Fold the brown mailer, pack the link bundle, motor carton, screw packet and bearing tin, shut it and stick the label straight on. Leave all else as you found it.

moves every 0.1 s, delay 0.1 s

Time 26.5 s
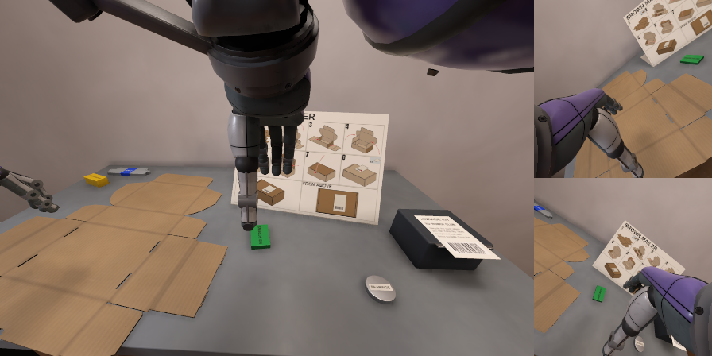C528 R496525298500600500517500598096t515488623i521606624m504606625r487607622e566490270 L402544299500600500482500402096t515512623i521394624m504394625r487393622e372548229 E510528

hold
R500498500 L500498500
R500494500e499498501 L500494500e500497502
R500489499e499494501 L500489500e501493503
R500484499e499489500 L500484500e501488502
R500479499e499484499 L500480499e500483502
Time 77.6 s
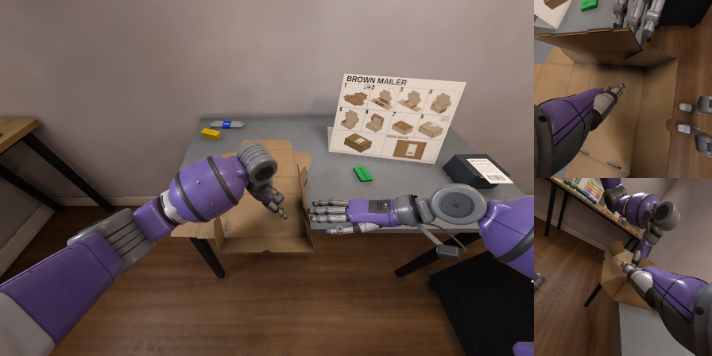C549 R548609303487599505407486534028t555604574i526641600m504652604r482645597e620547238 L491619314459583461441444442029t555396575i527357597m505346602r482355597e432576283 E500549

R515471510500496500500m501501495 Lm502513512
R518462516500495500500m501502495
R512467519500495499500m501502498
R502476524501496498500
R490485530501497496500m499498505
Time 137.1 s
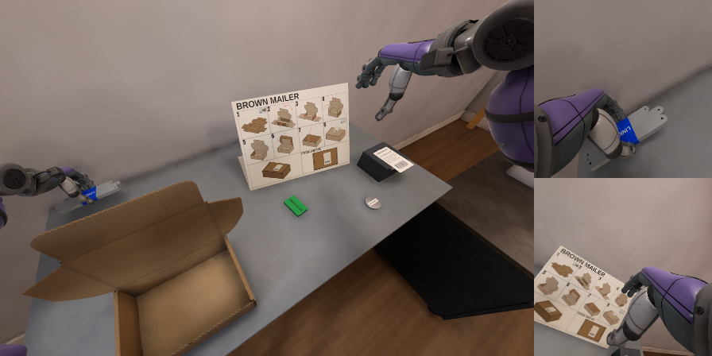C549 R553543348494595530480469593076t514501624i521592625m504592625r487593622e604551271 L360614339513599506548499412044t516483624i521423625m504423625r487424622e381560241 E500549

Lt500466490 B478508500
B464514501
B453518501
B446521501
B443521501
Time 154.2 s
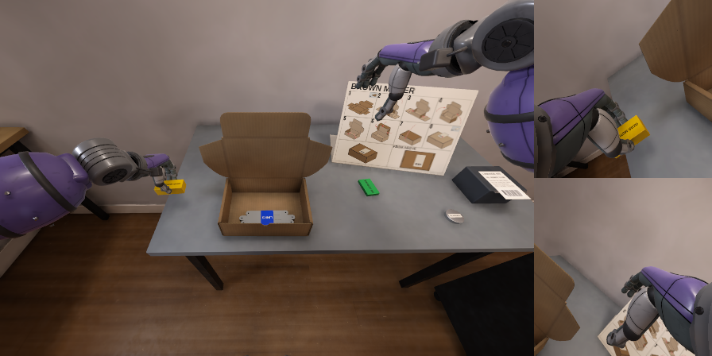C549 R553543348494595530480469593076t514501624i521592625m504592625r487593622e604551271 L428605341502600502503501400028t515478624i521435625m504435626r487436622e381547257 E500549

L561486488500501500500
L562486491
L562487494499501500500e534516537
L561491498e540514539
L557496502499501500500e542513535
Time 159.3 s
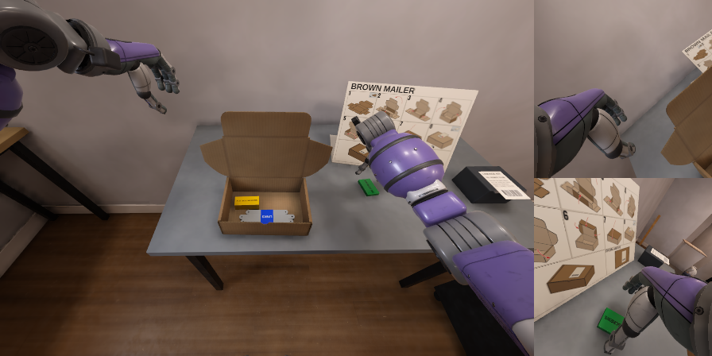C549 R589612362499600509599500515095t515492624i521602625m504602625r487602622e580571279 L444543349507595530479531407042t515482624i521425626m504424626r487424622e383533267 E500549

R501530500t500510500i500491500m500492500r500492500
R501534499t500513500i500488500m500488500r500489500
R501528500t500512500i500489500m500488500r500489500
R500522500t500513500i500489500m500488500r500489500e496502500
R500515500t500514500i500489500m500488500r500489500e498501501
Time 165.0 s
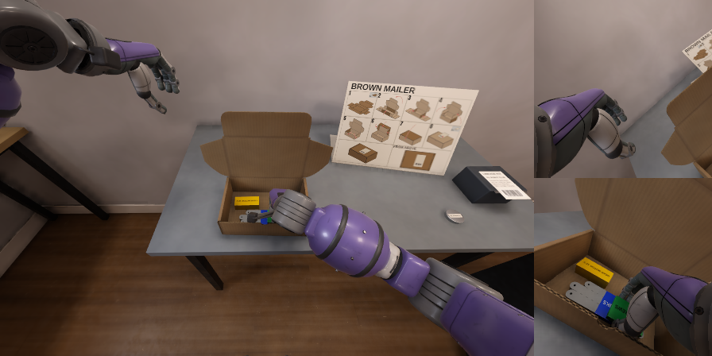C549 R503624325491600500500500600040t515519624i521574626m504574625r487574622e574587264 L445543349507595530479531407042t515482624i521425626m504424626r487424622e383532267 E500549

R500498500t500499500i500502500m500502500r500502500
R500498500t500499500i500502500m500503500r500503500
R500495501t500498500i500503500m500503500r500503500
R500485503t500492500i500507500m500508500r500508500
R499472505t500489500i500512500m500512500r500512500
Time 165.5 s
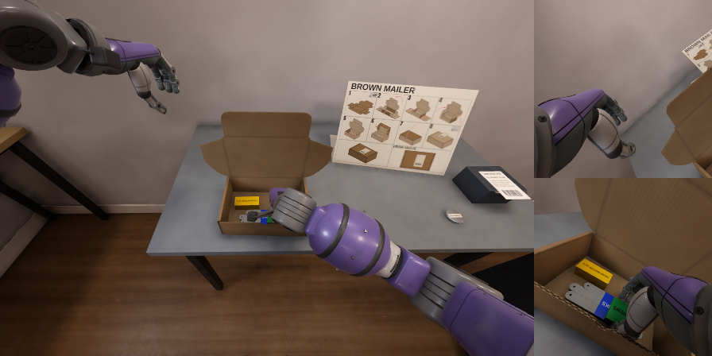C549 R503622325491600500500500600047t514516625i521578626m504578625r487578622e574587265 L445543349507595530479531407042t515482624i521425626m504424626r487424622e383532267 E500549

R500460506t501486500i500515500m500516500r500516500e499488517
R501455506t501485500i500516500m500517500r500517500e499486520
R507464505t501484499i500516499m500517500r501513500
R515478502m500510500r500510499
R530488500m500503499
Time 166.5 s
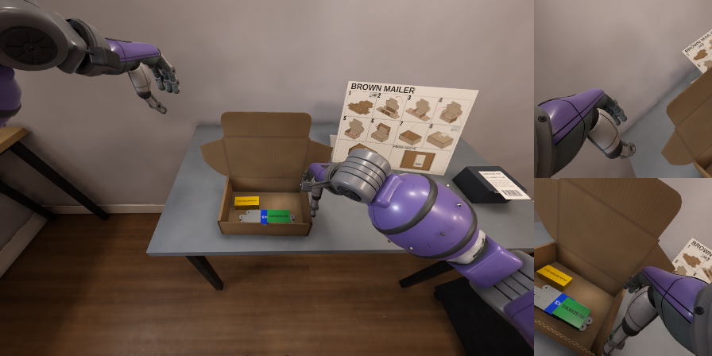C549 R531601327491600500499499600096t515490624i521605625m504604625r487605621e593575263 L445543349507595530479531407042t515482624i521425626m504424626r487424622e382532267 E500549

R562505499
R561506500
R562507500
R561508500499499499500
R561508501
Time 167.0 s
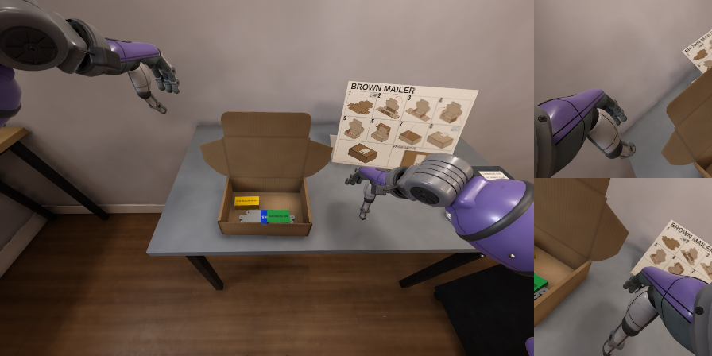C549 R564604327491600499499501600096t515490624i521605625m504604625r487605621e614558245 L445543349507595530479531407042t515482624i521425626m504424626r487424622e382533267 E500549

R560507502
R562508502
R562507503500500499500
R561506504500499499500
R562505504500499498500
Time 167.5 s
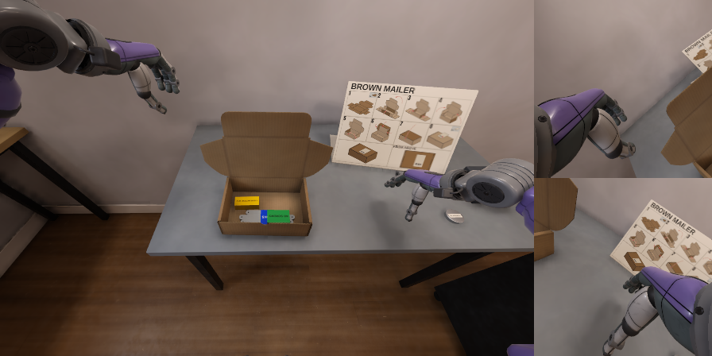C549 R596608328492600499497501600096t515490624i521605625m504604625r487605621e622540236 L445543349507595530479531407042t515482624i521425626m504424626r487424622e382533267 E500549

R562503504
R561501503501499498500
R561498501501499497500
R560498498500499496500
R555500496500499497500
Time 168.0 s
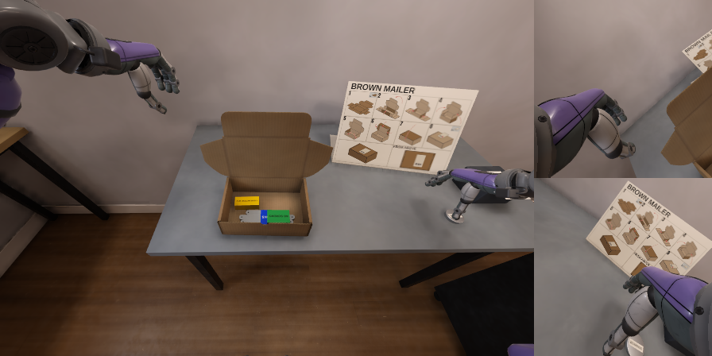C549 R629608329496600499496501600096t515490624i521605625m504604625r487605621e622538236 L445543349507595530479531407042t515482624i521425626m504424626r487424622e382532267 E500549

R548504494500499497500e496511508
R532509495e496509508
R518510497
R506508499500500499500
hold
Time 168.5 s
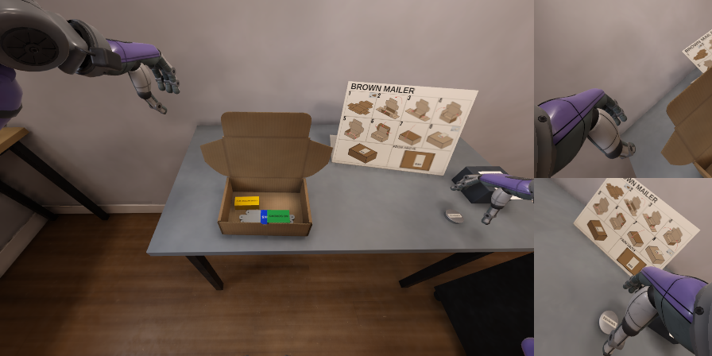C549 R647612327498600499495501600096t515490624i521605625m504604625r487605621e620544240 L445543349507595530479531407042t515482624i521425626m504424626r487424622e382533267 E500549

hold
hold
R501516500t500505501i500495501m500496501r500497500
R501531501t500511501i500489501m500491501r500491500
R500534501t500513500i500487500m500488500r500487500
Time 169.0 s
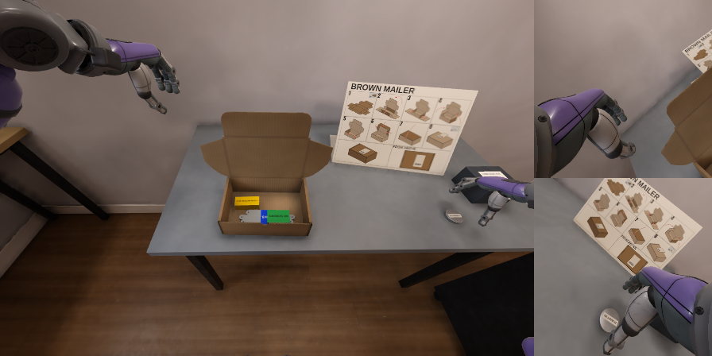C549 R647616327499600499495501600093t516493624i521601625m504602625r487603621e620546240 L445543349507595530479531407042t515482624i521425626m504424626r487424622e383533267 E500549

R500527501t499511500i500489500m500489500r500487500
R501520501t499510500i500489500m500489500r500487500
R500516500t500512500i500488500m500488500r500487500
R500509500t500512500i500489500m500488500r500488500
Rt500510500i500488500m500488500r500488500
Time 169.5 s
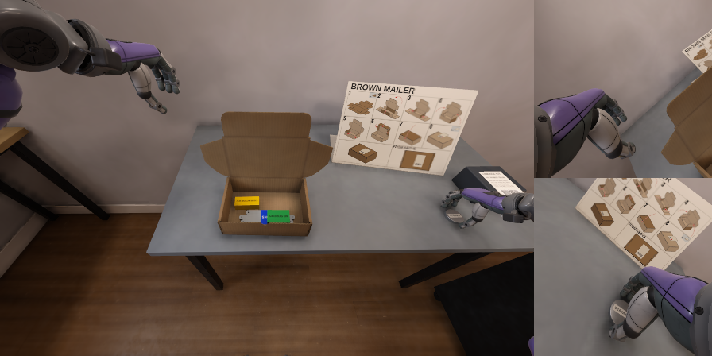C549 R647628328499600499495501600054t515512625i521580626m504582626r487581621e615556245 L445543349507595530479531407042t515482624i521425626m504424626r487424622e383533267 E500549

Rt500509500i500489500m500488500r500489500
Rt500498500i500498500m500500499r500495500
Rt501515497i499493498m500497498r500498500
Rt503533491i499485496m500493497
Rt504544484i499477493m500488497
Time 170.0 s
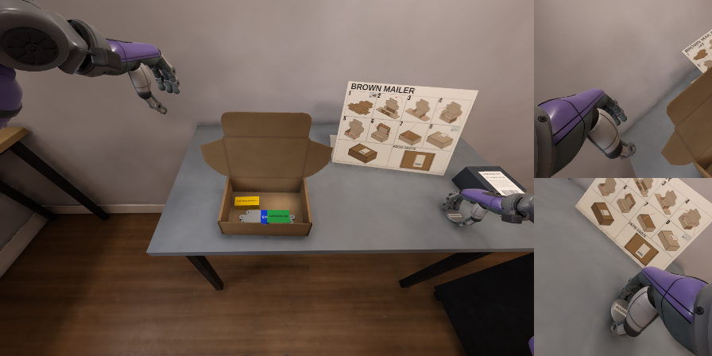C549 R647629328499600499495501600042t515517624i521573625m504576625r487570621e615556245 L445543349507595530479531407042t515482624i521425626m504424626r487424622e383533267 E500549

Rt504541485i499476493m500487496
Rt504542484i499473491m501483495r500496500
Rt504541484
hold
Rt504540485i499474492m501484496r501495499
Rt503538486i499475493
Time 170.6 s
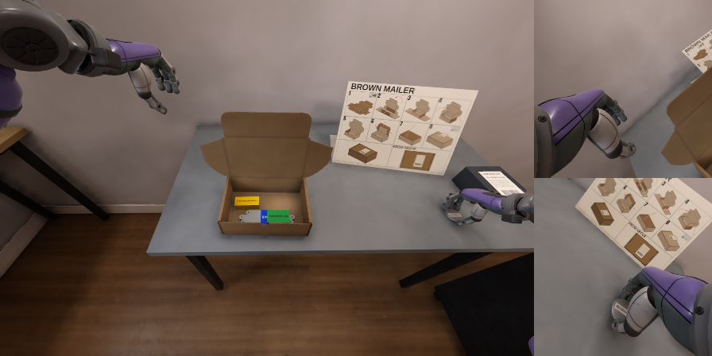C549 R647628328499600500495500600039t515520624i521573625m504576625r487567622e615556245 L445543349507595530479531407042t515482624i521425626m504424626r487424622e383533267 E500549

Rt503537487i499476493m501485496
R500498500t502535488i500477494m501486496r500497499
R500486500t502534489i500478494
R499473500500499500500t502533489i499479494
R497471500500497500500t502532490i498480494m500487496r500499500
R491478502499495500500t501531491
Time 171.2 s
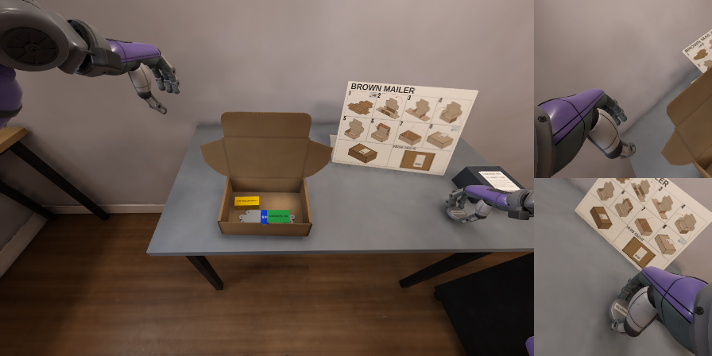C549 R647623328499600500494500600040t515519624i522573626m504575626r488565621e617552243 L445543349507595530479531407042t515482624i521425626m504424626r487424622e382533267 E500549

R478485504499491501500
R464491505499486501500i499480495m501487497
R450496503499479501500
R443499500500475501500e501498496
R439500496502474501500e502497494
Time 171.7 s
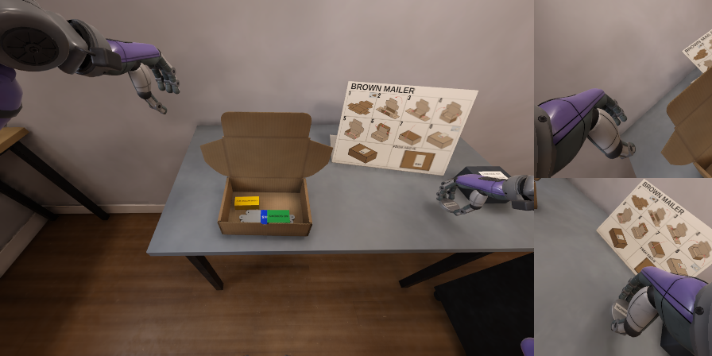C549 R633615329499600498473502596040t515519624i521573626m504575626r487565621e619549241 L445543349507595530479531407042t515482624i521425626m504424626r487424622e383533267 E500549

R437499492504473501500e502498493
R438496491504475501500e501499495
R437493492503476501500e500501499
R439491495503479501500e499503503
R439489497502482501500
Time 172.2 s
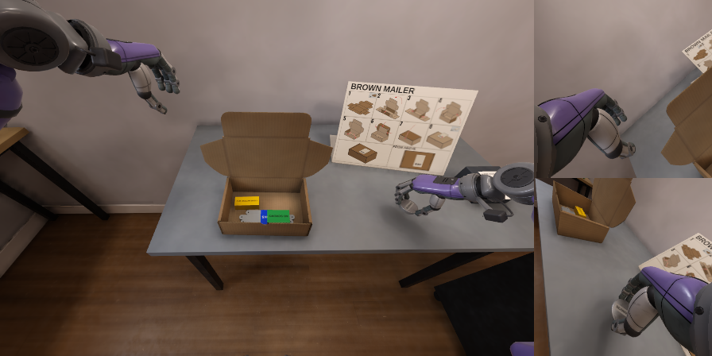C549 R600614326499600503432497574040t515519624i521573626m504575626r487565621e620547238 L445543349507595530479531407042t515482624i521425626m504424626r487424622e383533267 E500549

R439486500501485501500
R440486501501486501500
R438486503500487501500
R440486504500489500500t502530491i500481495r500501500
R438486506499489500500
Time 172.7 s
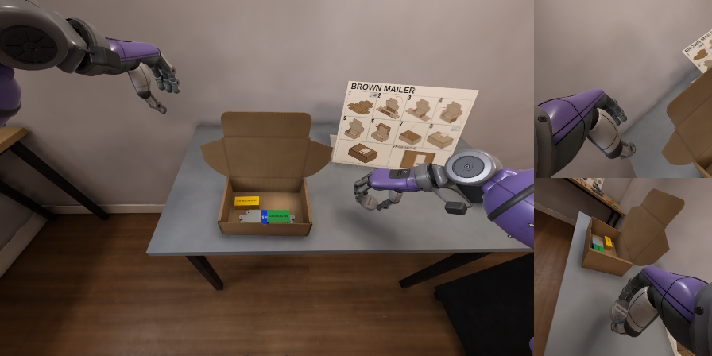C549 R567607326497600505414495552040t515519624i521572626m504575626r487565621e616554245 L445543349507595530479531407042t515482624i521425626m504424626r487424622e383532267 E500549

R439487507499490499500
R438488509499491499500t502531491m500487496r500498500
R439490510499491499500r500496499
R441494511498491499500
R444499512498492499500r501500500
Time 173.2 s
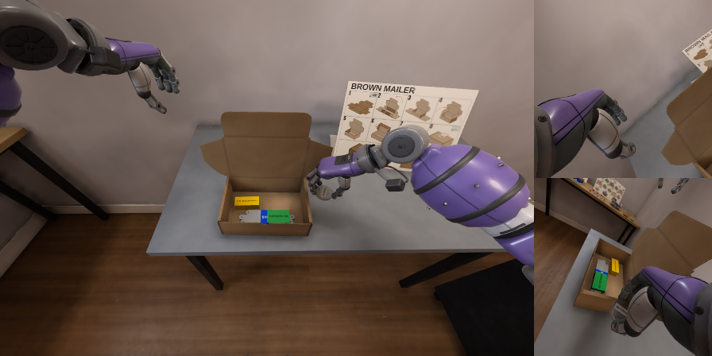C549 R535600330499600502406498535040t515519624i522572626m504575626r487565621e601564264 L445543349506595530479531407042t515482624i521425626m504424626r487424622e383532267 E500549

R454505511498493500500
R466512509499494500500
R481520507500496500500r500498500
R490528506500498500500
R497537505500499500500
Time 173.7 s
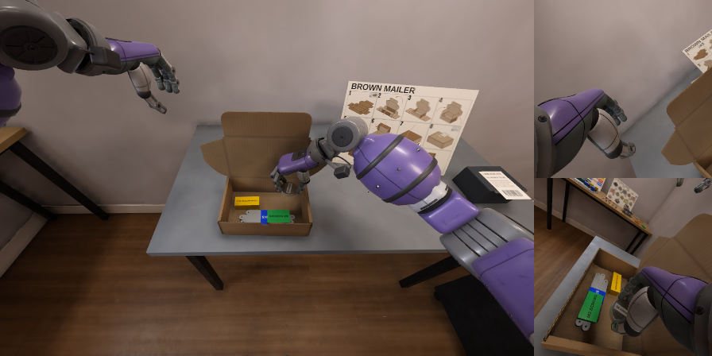C549 R513605335500600499403500523040t515519624i522572626m504575626r488565621e584569278 L445543349507595530479531407042t515482624i521425626m504424626r487424622e383532267 E500549

R499542505r500501500
R500538504e493509496
R500528504
R501520503t503530491r500498499
R500515501
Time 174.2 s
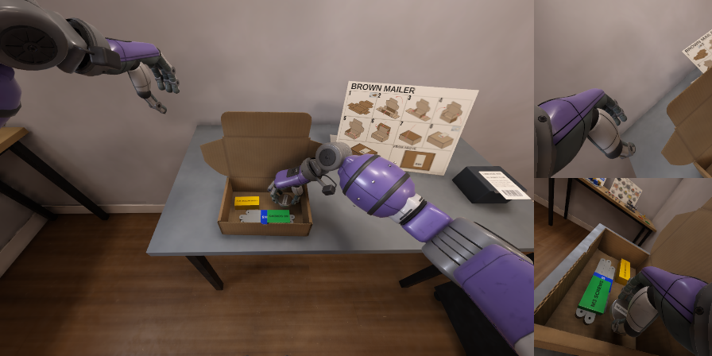C549 R512623338500600498403500523040t515519624i522572626m504575626r487566621e579574277 L445543349507595530479531407042t515482624i521425626m504424626r487424622e383532267 E500549

R500507501
hold
hold
hold
Rt501516497i499490498m501494498 L487514502497508501500
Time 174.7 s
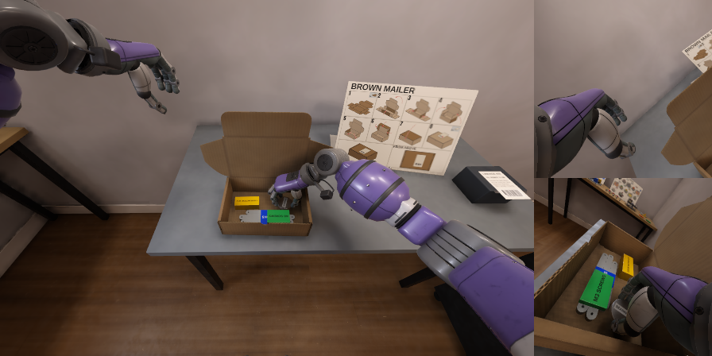C549 R512627338500600499403500523040t515519624i522572626m504575626r487565621e578575276 L445543349507595530479531407042t515482624i521425626m504424626r487424622e383532267 E500549

R500499500t500499500i500499500m500499500r500500501 L474529504494516501500
Ri500501500m500501500r500501500 L466542503492520502500
R499498500t500499500i500502500m500502500r500502500 L465548500492522502500
R500498500i500502500m500503500r500503500 L466554495493522502500
R500495500t500498500i500503500m500503500r500504500 L469554492495522503500
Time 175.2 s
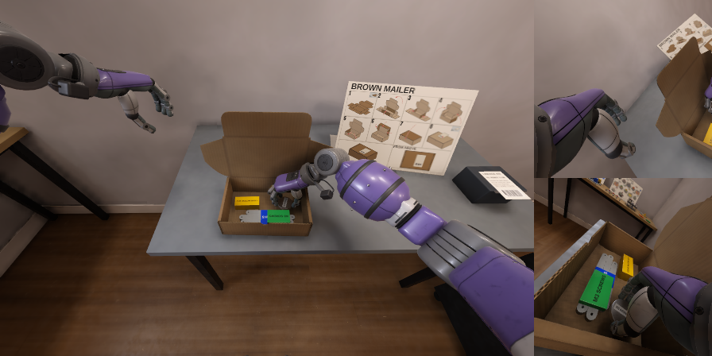C549 R512627338500600499403500523044t515516625i522574626m504577626r487566621e579575276 L433559349510598517454520414042t515482624i521425626m504424626r487424622e379535259 E500549

R500484498t500494500i500508500m500507500r500513500 L469554489497521503500
R500470496t500493500i499508500r500513500 L469552489499520502500
R501456495t500496500m500503500r500512500 L471545489500519502500
R501446493 L475538491500517503500
R501449489501502501500 L485521495500510502500
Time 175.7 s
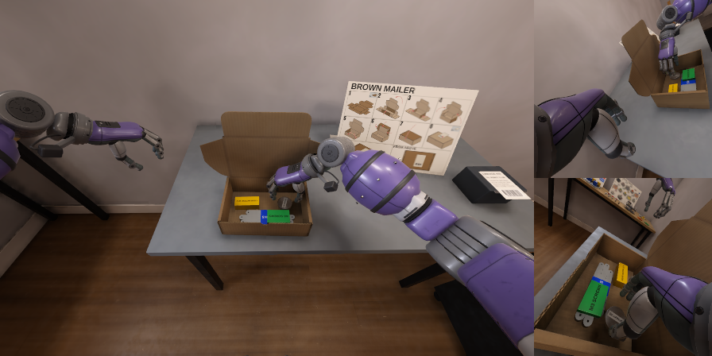C549 R512615337500600499403500523058t515510625i521583626m504584626r487581621e582572277 L416586344511599508425514436042t515482624i521425626m504424626r487424622e378541254 E500549

R502457485504504502500t500501500 L495508498500504501500
R505465482507508505500 L500500500
R507467482508511507500
R508466491507514509500
R507464503506517511500
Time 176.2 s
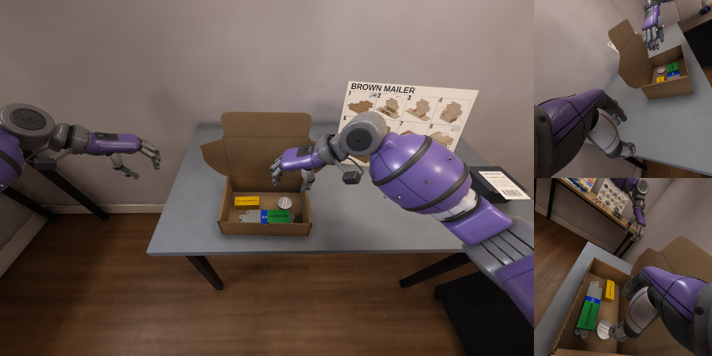C549 R514592329494599509406491533058t515511625i521583626m504583626r487583621e593567272 L412592343511599508419513443042t515482624i521425626m504424626r487424622e379543255 E500549

R507456513504520513500
R507449516503521514500 L500500500
R506453510503519512500
R505461502503516510500
R505470492504514508500
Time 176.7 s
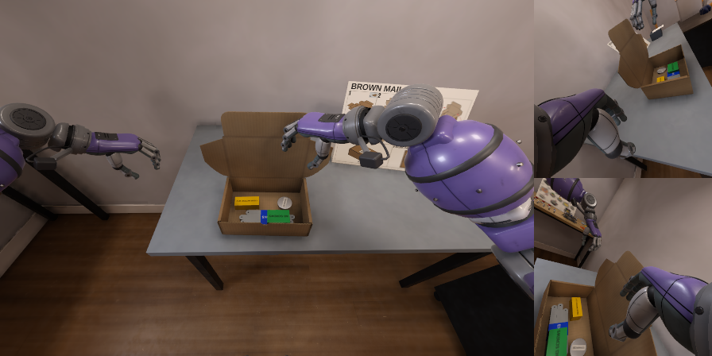C549 R517568334478595522427469561057t515511625i521583626m504583626r487583621e598564269 L412592343510599507419513443042t515482624i521425626m504424626r487424622e379543255 E500549

R505478487505512506500
R503489490503507504500
hold
hold
hold
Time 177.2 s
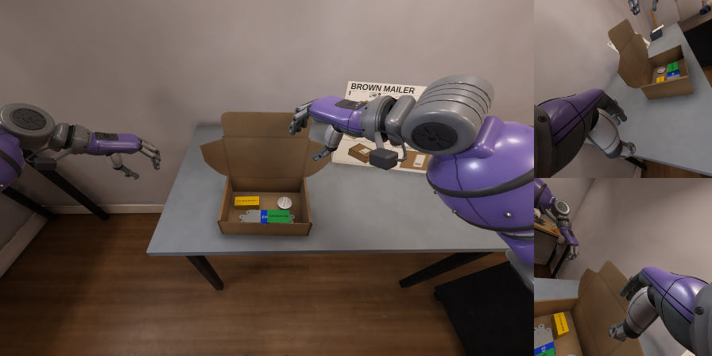C549 R519558331473591531442459570057t515511625i521583626m504583626r487583621e600564266 L412592343510599508419513443042t515482624i521425626m504424626r487424622e379543255 E500549

R500500499
R500500499
Lt504498500i500496500m500499500
Lt529483498i501478498m500488502r500495501
Lt549462486i503458491m500466501r499476500
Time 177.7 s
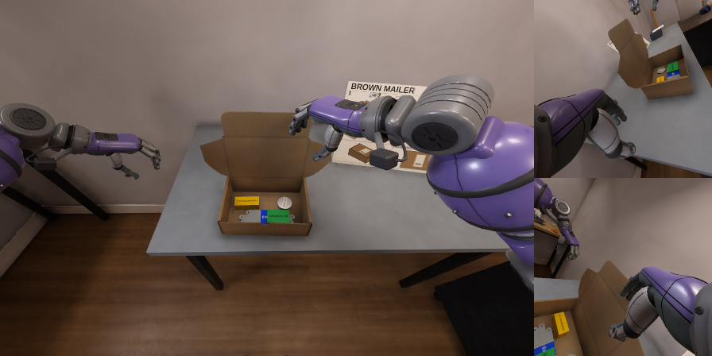C549 R519559331473591531442459570057t515511625i521583626m504583626r487583621e600564266 L412592343510599507419513443042t516482624i521424626m504424626r487424622e379543255 E500549

Lt546444468i505445478m500443491r497456494
Lt518437457i504460477m501443479r496445480
Lt490449463i502480485m501464480r497459478
Lt484472480i501493493r498479484
Lt491492495i501494494m500492492r499493493
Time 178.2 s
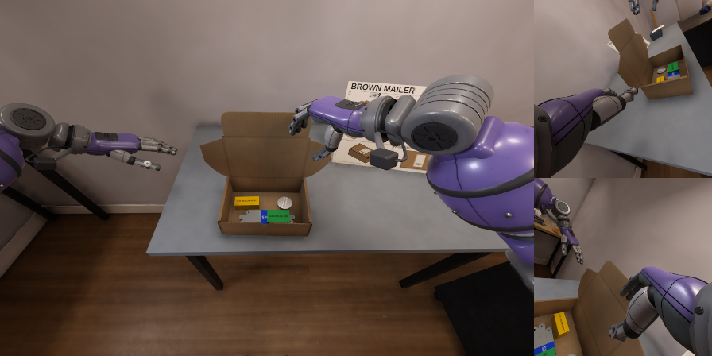C549 R519559331473591531442459570057t515511625i521583626m504583626r487583621e600564266 L412592343510599507419513443033t569407581i526362603m504355610r483363606e379543255 E500549

Lt495497499r500497496
Rt504502500i500504499 Lm500496496
Rt530518499i501518497m500511501r500505501 Lr500499498
Rt551542486i503537489m500531500r499518500
Rt548562468i504545480m500550490r497539492 Lt501500500
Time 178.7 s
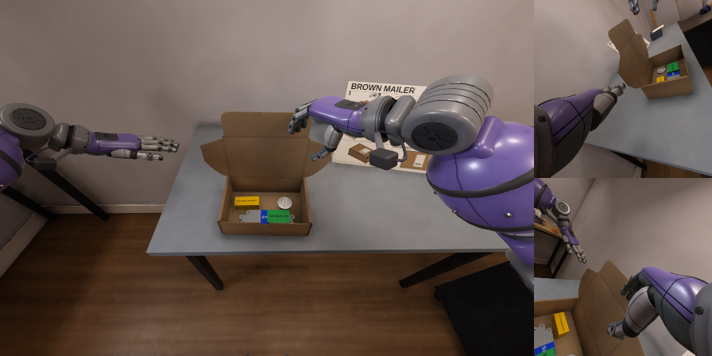C549 R519559331473591531442459570058t525515625i522590625m504586626r487585622e600564266 L412592343510599507419513443029t556396574i527357597m504346602r483356598e379543255 E500549

Rt517569456i504535480m501549481r496546484
Rt488555462m501535478r497534483 Lt499500500
Rt483528481i501509491 Lt497499500
Ri501506493m500508492r499508492 Lt496499500
Rt494503499r499507493 Lt499500500
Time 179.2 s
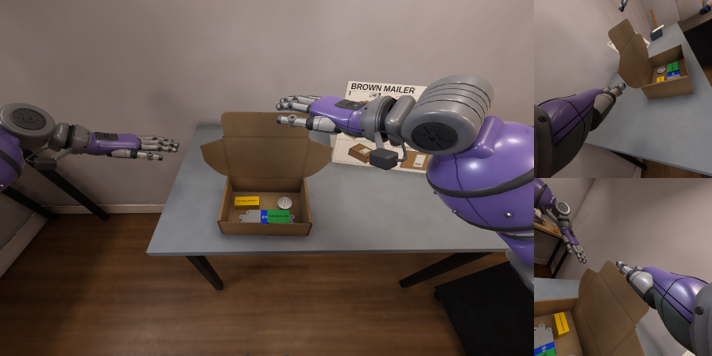C549 R519559331473591531442459570028t561601575i526639602m505650605r483638605e600564266 L412592343510599507419513443029t556396574i527357597m504346602r483355597e379543255 E500549

hold
Rt498501500 Le502507500
Le504515500
Re502497500 Le506519500
Le507519501
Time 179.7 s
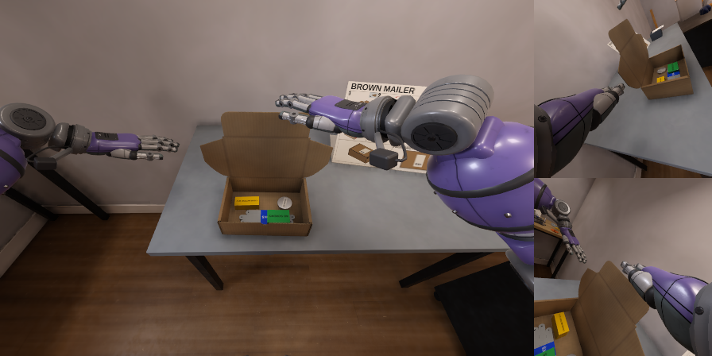C549 R519559331473591531442459570029t556604575i527643597m505653602r482645598e600564266 L412592343510599508419513443029t555396574i527357597m504346602r483355597e380546255 E500549

Le508520501
Le510522502
Le512523504
Le514523505
Le516523506
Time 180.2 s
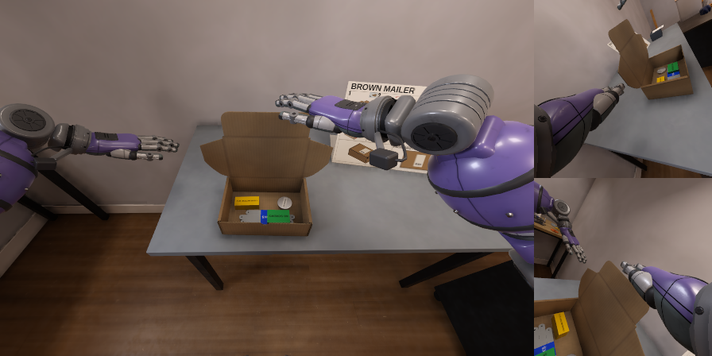C549 R519558331473591531442459570029t556604575i527643597m505653602r482645598e601564266 L412592343511599508419513443029t555396574i527356597m504346602r483355597e384557256 E500549

Le516521507
hold
hold
hold
hold
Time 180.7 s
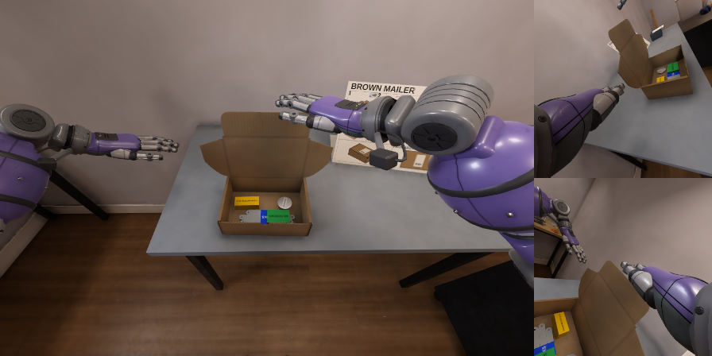C549 R519559331473591531442459570029t556604575i527643597m505653602r482645598e601564266 L412592343510599508419513443029t555396574i527356597m504346602r483355597e390565257 E500549

R497501502
R484508513500501500500
R471514525
R468515527500501499500
R474513521501502499500
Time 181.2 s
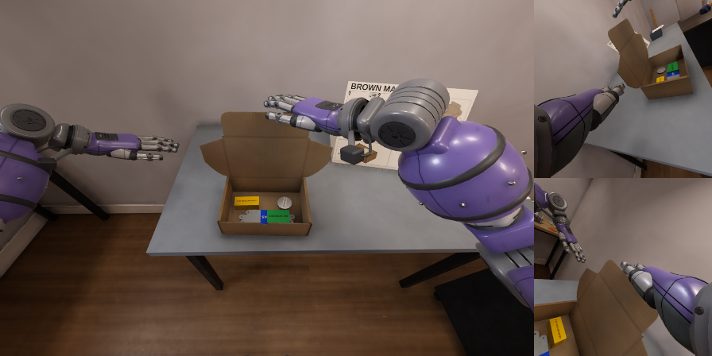C549 R511563338474591531442459571029t556604575i527643597m505653602r482645598e594567271 L412592343510599507419513443029t555396574i527356597m504346602r483355597e390565257 E500549

R484508511
R493505503
R499504498
R499506494
R499507490
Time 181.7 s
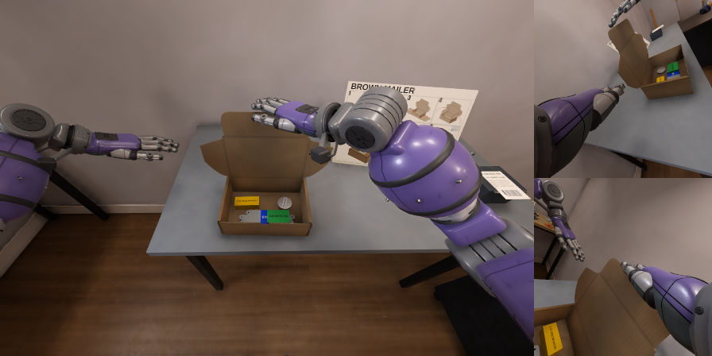C549 R505566341475591532443459571029t556604575i527643597m505653602r482645598e587570275 L412592343510599508419513443029t555396574i527356597m504346602r483355597e390565257 E500549

R500507487
R500507483
R500506480
R500508478
R500512479499500500500
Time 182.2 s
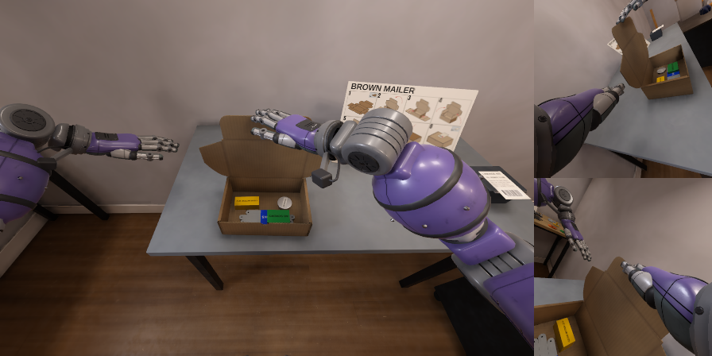C549 R505570333474591533443458571030t556604575i527643597m504655600r482645597e589573270 L412592343510599508419513443029t555396574i527356597m504346602r483355597e390565257 E500549

R499516480m500498503r500499500
R499520483m500498503
R500525486m500496505
R500530489m500494508r500498503
R500534493m500489514r501495507
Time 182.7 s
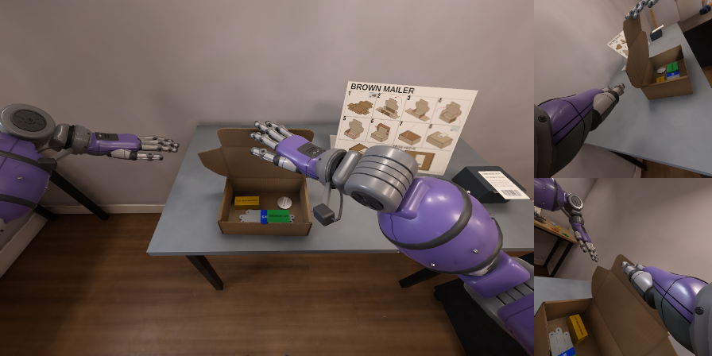C549 R504575324472589537444454569033t556604575i527643597m505662591r482651588e592577262 L412592343510599508419513443029t555396574i527356597m504346602r483355597e390565258 E500549

R501538497m499488516
R500536500m499487517r500492512
R500525501m498489513r500495506
R501520501r500494507
R501515502m498492508
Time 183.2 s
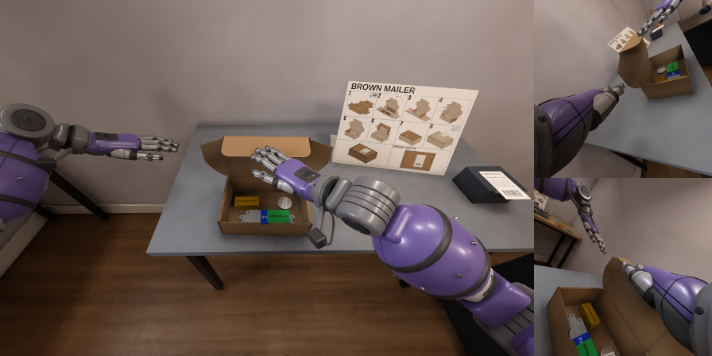C549 R504589321473590534443457570029t556604575i527643597m505652603r483645598e593581253 L412592343510599508419513443029t555396574i527356597m504346602r483355597e390565257 E500549

R501494506
R501473510m498495505r499497503
R501466513499502500500m498497503
R500471515501504501500r500503497
R498483518503508503500r500504496
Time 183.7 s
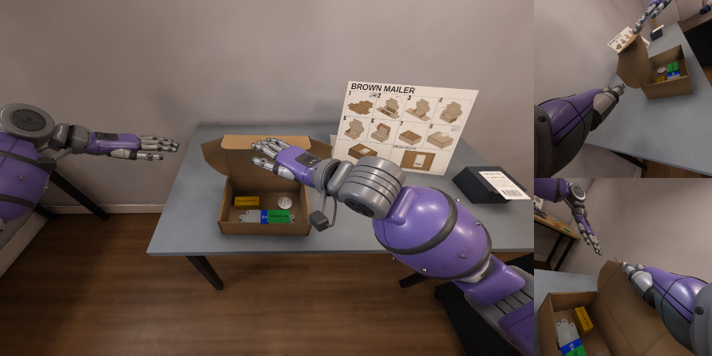C549 R505580325474591534444458572026t556604575i527643597m504647609r482641602e591579259 L412592343510599508419513443029t555396574i527356597m504346602r483355597e390565257 E500549

R498491522506511504500m500503497r500503496
R498499521506511504500m501506493
R498505518506509503500m501506493r500501499 L501501502499501500500
R499511512504506502500m501504496 L505502510498507502500
R499517507502504501500 L511503520498514505500
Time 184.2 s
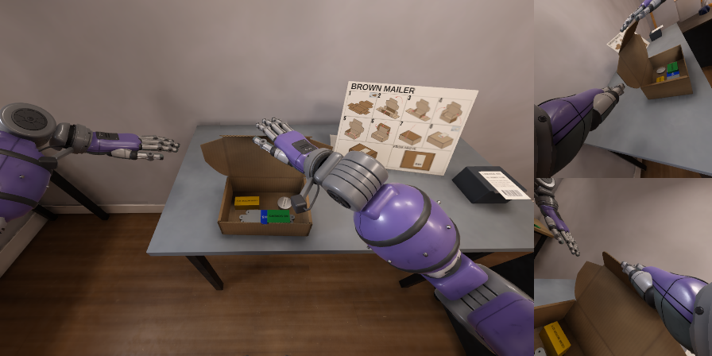C549 R504578336475585546460448575029t556604575i527643597m504652603r482645597e583584261 L413592343510599507418512444029t555396574i527356597m504346602r483355597e390565258 E500549

R500525503e499507487 L515502526498517506500
R500530501i500501500e501507485 L516502526497517506500
R500528500500500500500m500500499e501506486 L518501524497514505500
R500521500i499499501 L521501522499509504500
R500513500i499498502m500499501 L524501512500504502500
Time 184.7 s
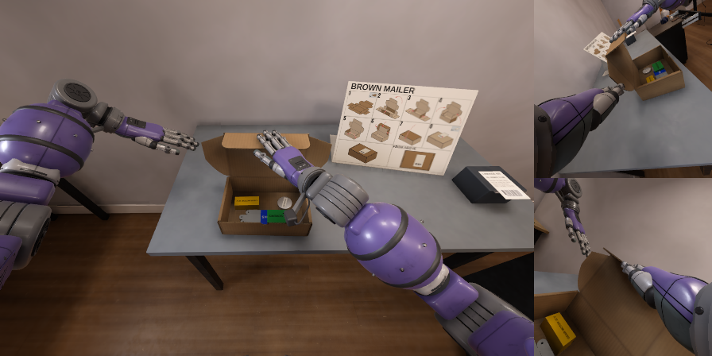C549 R503589337476584548462446575032t556604575i527646594m504655600r482647595e582588254 L421593356502600500405502469029t555396574i527356597m504346602r483355597e402558279 E500549

Ri499497504m500499502r500497503 L524501501500501501500
R500507500m500496505r500496505 L517500495
Ri500496506m500496505 L510500492
Ri500494508m500495506r500495506 L504500487500499499500
R501506500i499493508r500494507 L502502481500498498500
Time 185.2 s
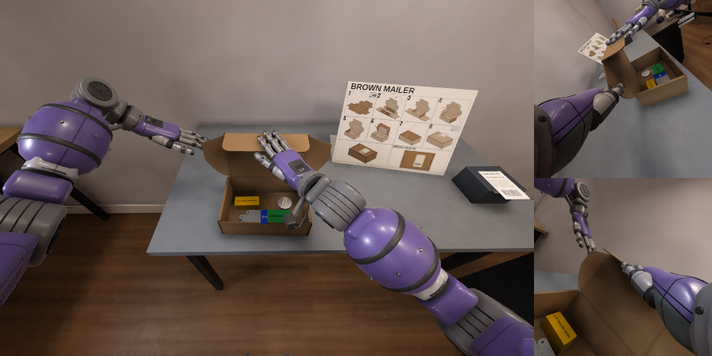C549 R503591337475583550463444574033t556604575i527647593m504656598r482648593e582589253 L430593355500600500404500471029t555396574i526357597m504346602r483355597e405560281 E500549

Rm500494507 L501503476501496497500
Ri499494506m500494507r501493507 L503505474502493496500
Ri499495505m500494507r500493508 L506505474502492495500
Ri499495505 L509505475502492494500i503501500
Ri499495505m500494507r500494507 L512505476502492494500
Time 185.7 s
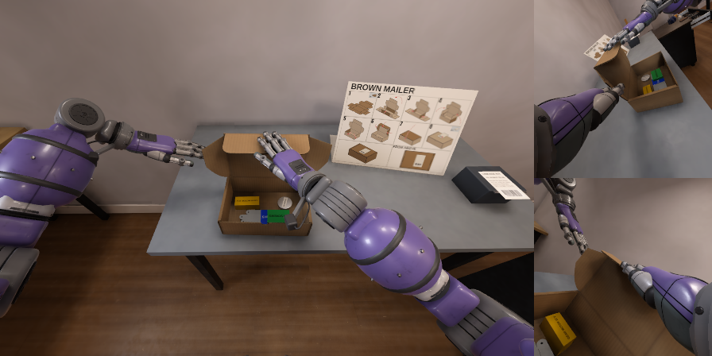C549 R503590337475583551462444574030t556604575i527644596m504655601r482646595e582589252 L432595342507600504409508460030t555396574i524356596m504346602r483355597e398568266 E500549

Rr500493508 L514505478502492495500i504501501
Ri499495506 L518505480502493495500i504502502
Ri499494506r500493508 L519505483503493495500i505502502
Ri499495506r500492508 L512503490502496497500i505501501
L505501497i504500501
